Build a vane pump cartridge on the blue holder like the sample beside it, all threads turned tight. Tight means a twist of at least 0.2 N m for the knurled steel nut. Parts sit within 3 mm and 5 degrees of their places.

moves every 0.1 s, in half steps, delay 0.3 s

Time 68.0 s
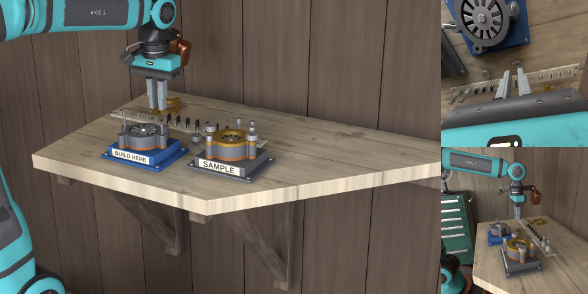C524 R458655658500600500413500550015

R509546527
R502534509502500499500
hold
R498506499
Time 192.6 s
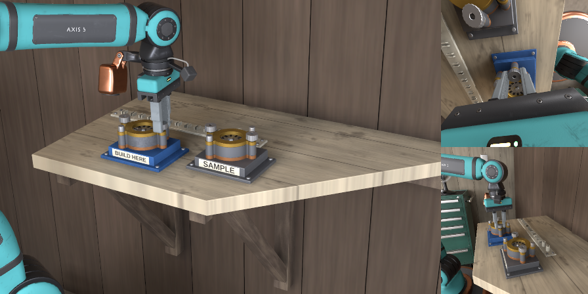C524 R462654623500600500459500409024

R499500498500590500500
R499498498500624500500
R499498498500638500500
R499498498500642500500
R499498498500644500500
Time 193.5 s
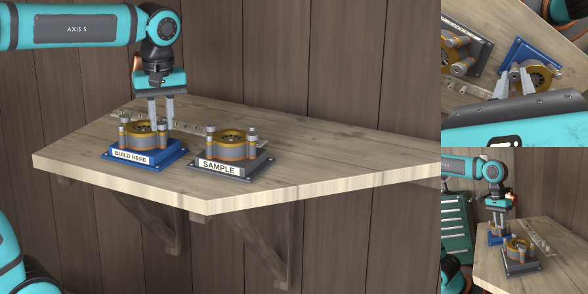C524 R462654623500600500401500488024

R497498497500644500500
R497498497500642500500
R497498497500642500500
R497498497500642500500
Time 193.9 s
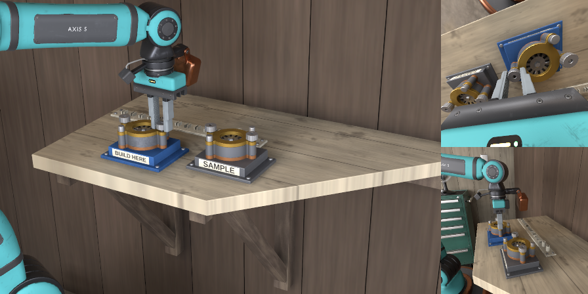C524 R462654623500600500424500565024

R496498499500644500500
R496498499500644500500
R496498499500642500500
R496498499500642500500
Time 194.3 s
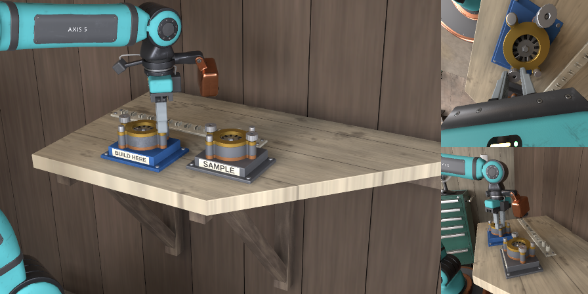C524 R462655623500600500497500600024

R496498499500642500500
R498498499500642500500
R498498499500642500500
R498498499500644500500
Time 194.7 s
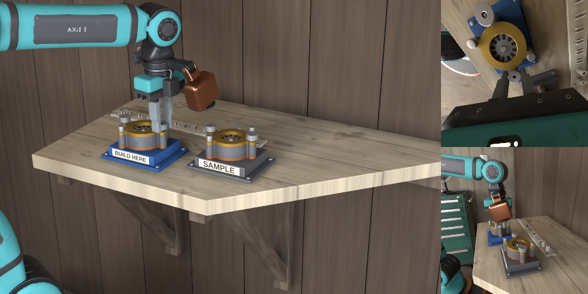C524 R462655623500600500572500569024

R498498499500644500500
R498498499500636500500
R498498499500596500500
hold
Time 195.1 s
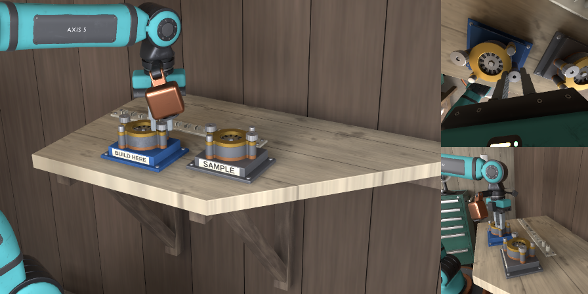C524 R462655623500600500600500493024

R498498499500516500500
hold
hold
hold
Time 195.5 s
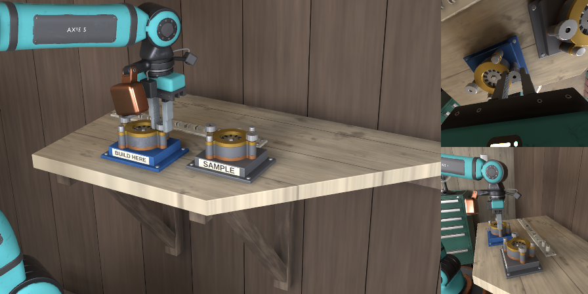C524 R462655623500600500577500437024

R498498499500484500510
R498498499500464500500
R498498499500426500500
R499498498500394500500
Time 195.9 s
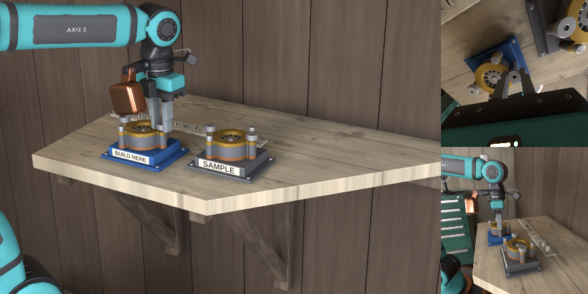C524 R462655623500600500576500435024

R499498498500372500500
R499498498500364500500
R499498498500362500500
R499498498500362500500
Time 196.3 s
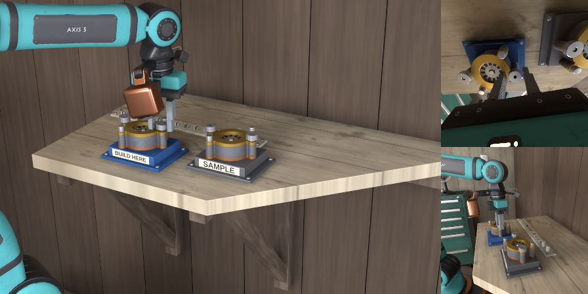C524 R462655624500600500597500474034

R499498498500362500500
R501498498500362500500
R501498498500362500500
R501498498502362501500
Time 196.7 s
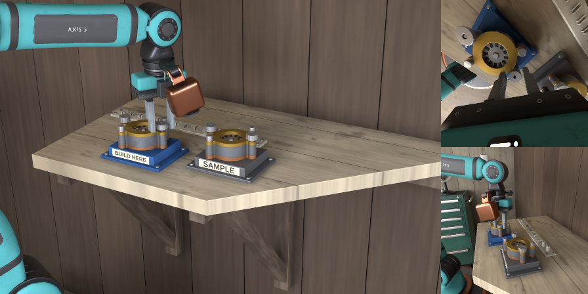C524 R462655623499600500586501552034

R499498498502362501500
R499498498502362499500
R498498499502362499500
R498498499500362500500
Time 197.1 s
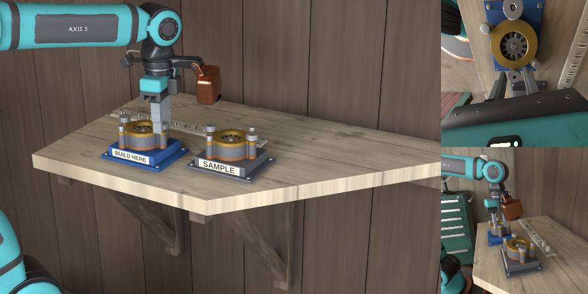C524 R462655623499600499522501598034

R499498498500362500500
R499498498500362500500
R499498498502362501500
R499498498502362501500
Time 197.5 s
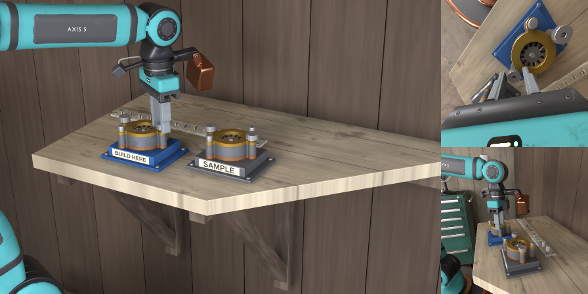C524 R462655624500600499444501583034

R501498498500362500500
R501498498500362500500
R501498498500362500500
R501498498500362500500
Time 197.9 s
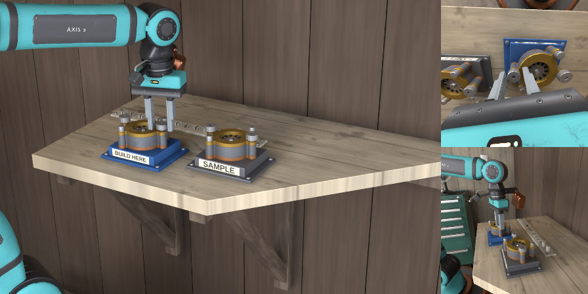C524 R462655623500600500401500517034

R498498499500362500500
R498498499500368500500
R498498499499406502500
hold
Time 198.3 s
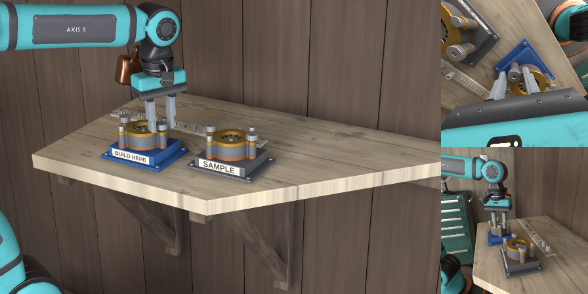C524 R462654623501600500420501441034

R501498498500484500500
hold
hold
hold
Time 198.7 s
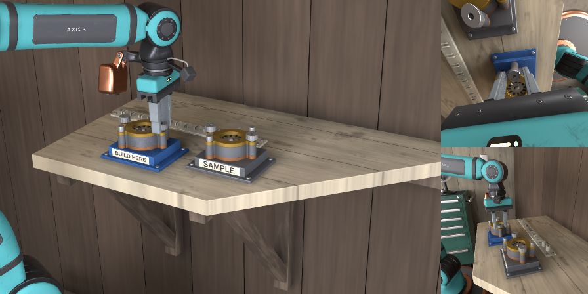C524 R462654624500600500459500409034

R499498498500500500478
hold
hold
hold
R499498498500526500500
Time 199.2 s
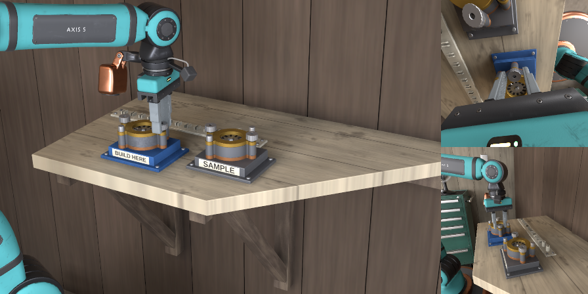C524 R462654623500600500460500408030

R499498498500570500500
R499498498500612500500
R499498498500634500500
R499498498500640500500
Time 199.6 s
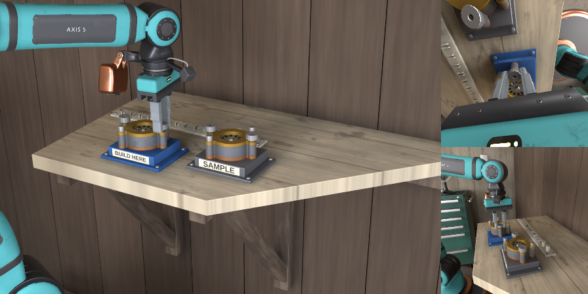C524 R462654623500600500454500411025

R499498498500642500500
R499498498500642500500
R499498498500642500500
R497498497500642500500
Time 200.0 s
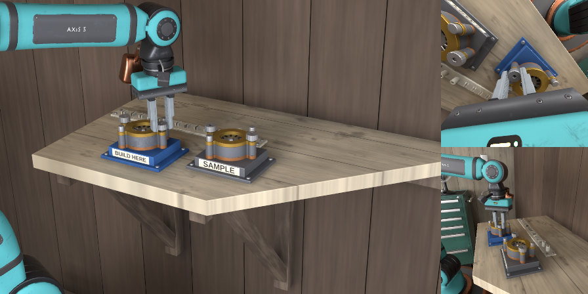C524 R462654624501600500405500467025

R497498497500644500500
R497498497500644500500
R497498497500644500500
R497498497500642500500
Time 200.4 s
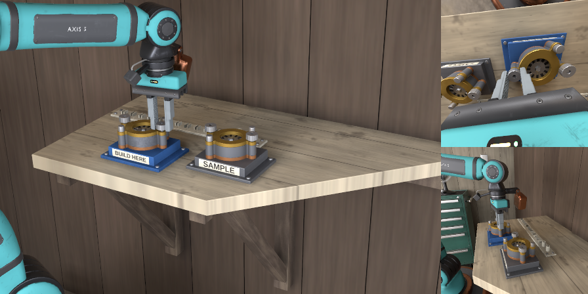C524 R462654624500600500412500548025

R497498497500642500500
R496498499500642500500
R496498499500642500500
R496498499500644500500
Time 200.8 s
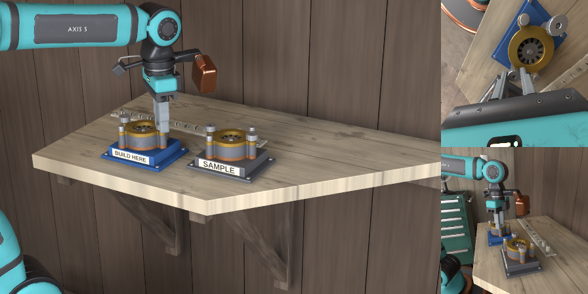C524 R462655623500600500477500597025

R496498499500644500500
R496498499500644500500
R496498499500642500500
R496498499500642500500
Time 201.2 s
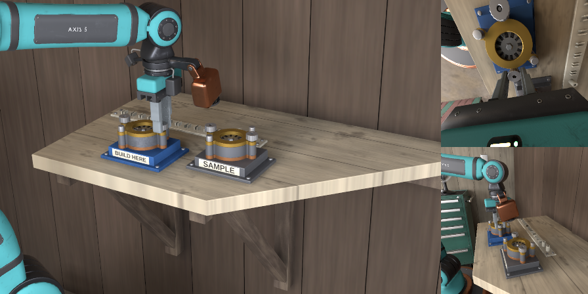C524 R462655623500600500556500583025

R498498499500642500500
R498498499500642500500
R498498499500642500500
R498498499500618500500
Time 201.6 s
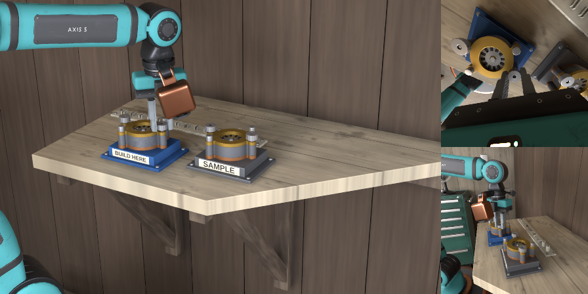C524 R462655623500600500599500514025

R498498499500574500500
hold
hold
R498498499500502500500
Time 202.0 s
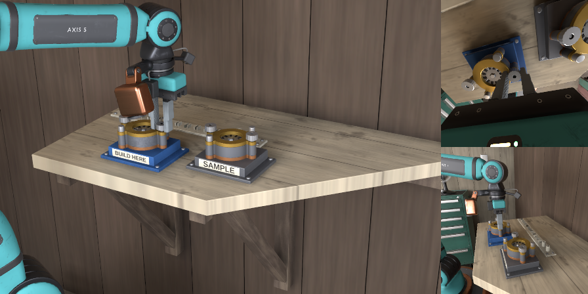C524 R462655623500600500581500442025

hold
hold
R498498499500484500510
R498498499500462500509
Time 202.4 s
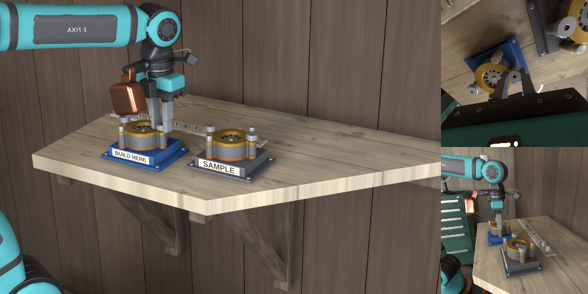C524 R462655623500600500576500435025

R498498499500426500500
R499498498500394500500
R499498498500372500500
R499498498500364500500
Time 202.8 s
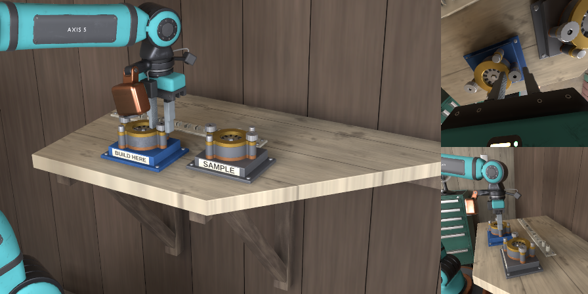C524 R462655624500600500583500445034

R499498498500362500500
R501498498501362498500
R501498498502362499500
R498498499502362501500
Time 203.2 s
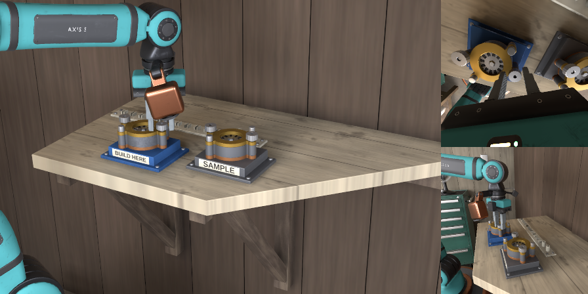C524 R462655623499600500599501514034

R499498498500362500500
R499498498500362500500
R499498498501362498500
R499498498502362501500
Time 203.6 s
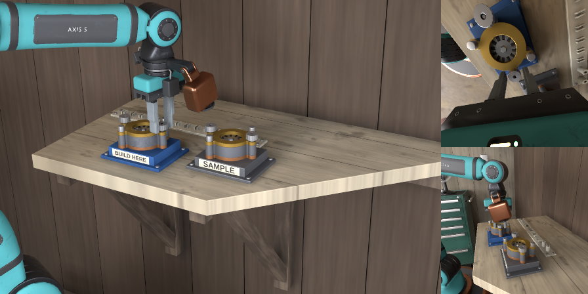C524 R462655623499600500558500581034

R499498498502362501500
R501498498500362500500
R500498500500362500500
R498498499500362500500
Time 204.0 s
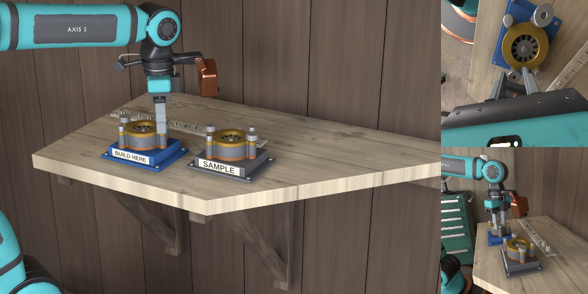C524 R462655623500600500482500598034

R499498498502362501500
R499498498502362501500
R501498498502362501500
R501498498500362500500
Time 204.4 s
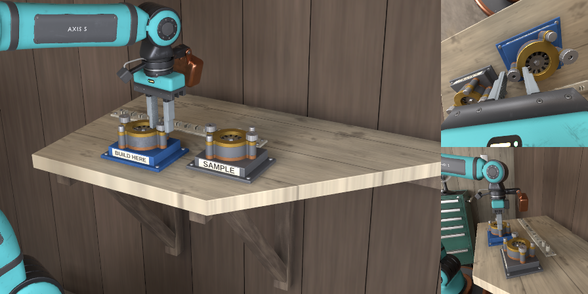C524 R462655624500600499416501555034

R501498498500362500500
R499498498500362500500
R498498499500362500500
R498498499500370500500
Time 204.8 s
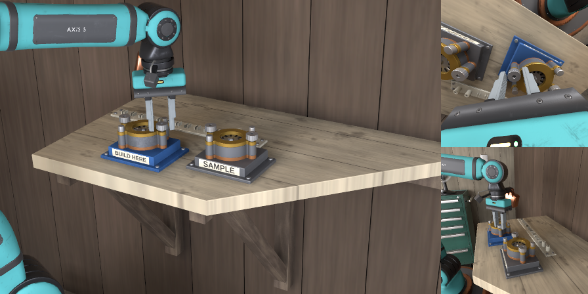C524 R462655623500600500403500477034

R501498498500406500500
R501498498
hold
hold
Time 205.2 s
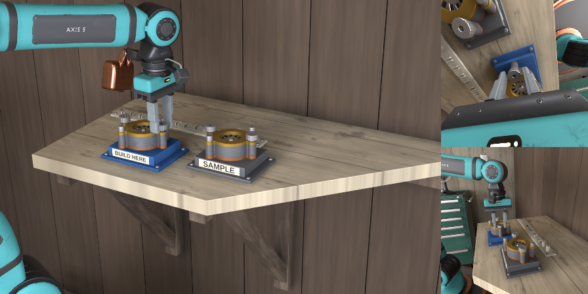C524 R462654624501600500447501415034

hold
R499498498500500500479
hold
hold
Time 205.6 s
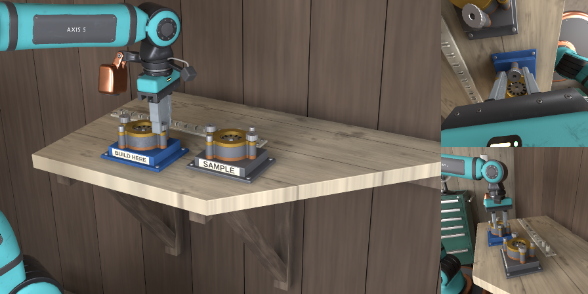C524 R462654623500600500459500409034

hold
R499498498500508500500
R499498498500546500500
R499498498500590500500
R499498498500626500500
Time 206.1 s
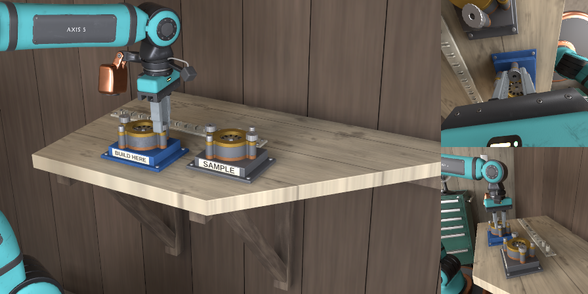C524 R462654623500600500459500409024

R499498498500638500500
R499498498500642500500
R499498498500642500500
R499498498500642500500
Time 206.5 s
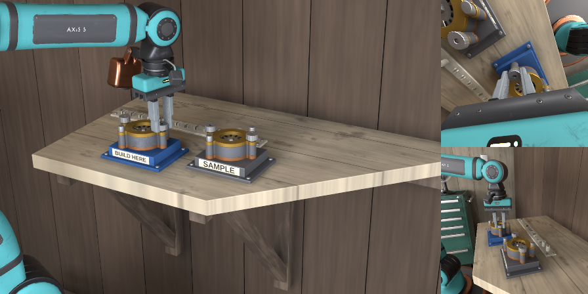C524 R462654623500600500420500440024

R499498498500642500500
R497498497500642500500
R497498497500642500500
R497498497500642500500
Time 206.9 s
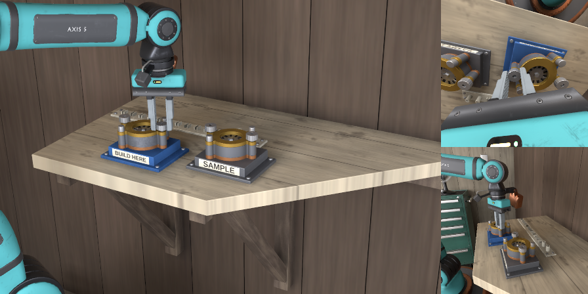C524 R462655623500600500402500519024

R497498497500642500500
R497498497500642500500
R497498497500642500500
R496498499500642500500
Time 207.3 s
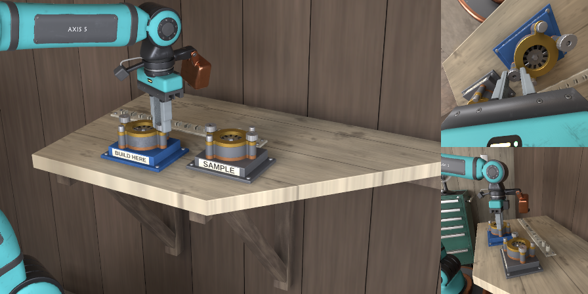C524 R462655623500600500448500585024

R496498499500642500500
R496498499500642500500
R496498499500642500500
R496498499500642500500
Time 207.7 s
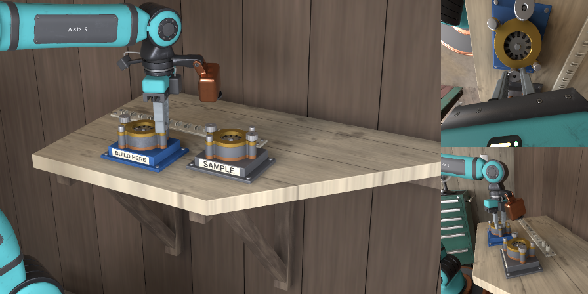C524 R462655623500600500528500596024

R496498499500644500500
R498498499500644500500
R498498499500642500500
R498498499500642500500
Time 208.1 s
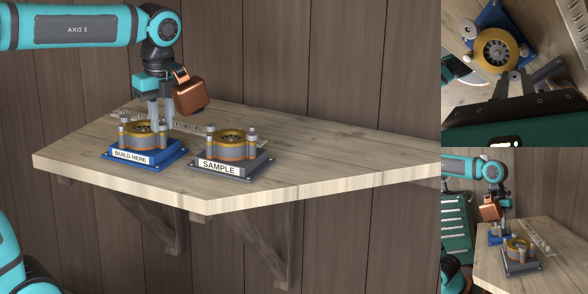C524 R462655623500600500590500544024

R498498499500634500500
R498498499500596500500
R498496499500552500500
hold
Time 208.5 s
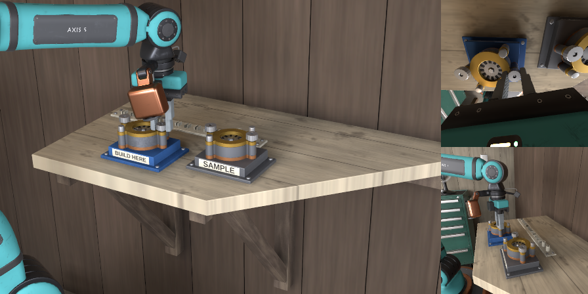C524 R462655623500600500593500463024

hold
hold
hold
R498496499500484500510
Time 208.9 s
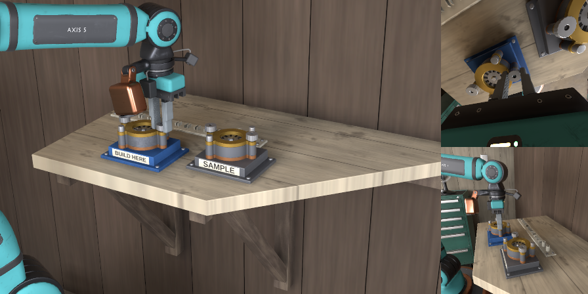C524 R462655623500600500576500435024

R498496499500462500500
R498498499500426500500
R499498498500396500500
R499498498500376500500
R499498498500370500500
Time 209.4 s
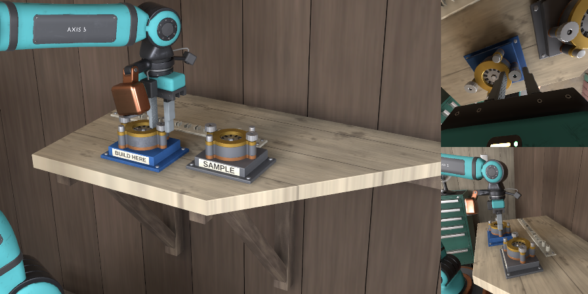C524 R462654624500600500583500445034

R499498498501368498500
R499498498501368498500
R499498498501366498500
R499498498500366500500
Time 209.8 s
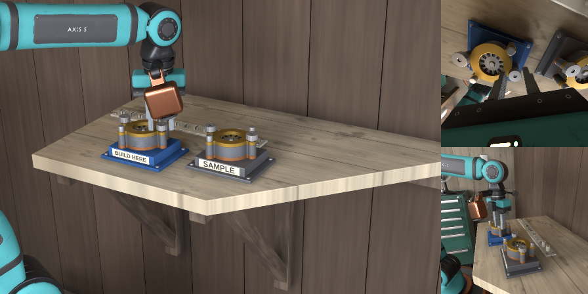C524 R462654623499600500599501511034

R501500498500366500500
R501498498500366500500
R501498498500366500500
R498498499500368500500
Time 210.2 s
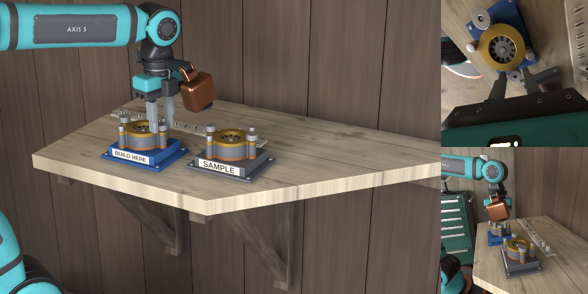C524 R462654623500600500563500578034

R498498499502368501500
R499498498502368501500
R499498498502366501500
R499498498500366500500
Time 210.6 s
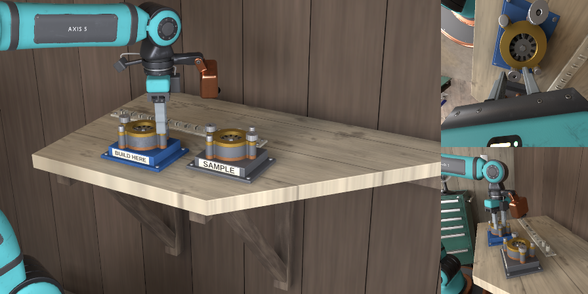C524 R462655623500600499490501599034

R499498498500366500500
R501498498500366500500
R501498498500366500500
R501498498500366500500
